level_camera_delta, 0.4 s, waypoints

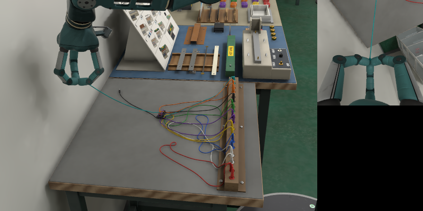R -224 450 812, -15 97 -19, 37 -12 -92, 2, tips 0 -10 136, 9 5 137, -6 4 135. Base. Camera 677, -3 54 84, 100 6 0

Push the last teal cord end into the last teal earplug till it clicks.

R500499500500500500498t500504498i494499496m503499499 B500500500
